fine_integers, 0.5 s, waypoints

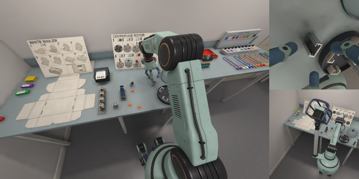R 486 -104 954, -36 -22 -90, -77 -48 43, 60, tips 0 -38 147, 33 19 147, -33 19 146. Base. Head -17 53. Camera 47 189 1477, 57 -18 -80, -29 -96 0
48592,-10363,95393,23971,-13302,-2994,5994,0,-3810,14669,3275,1888,14666,-3283,1915,14628,0,0,0,-2970,9267

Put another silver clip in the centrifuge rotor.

46505,-11780,96110,27535,-15172,43,5993,0,-3780,14658,3267,1888,14673,-3258,1913,14626,-10,-37,1,-2972,9261
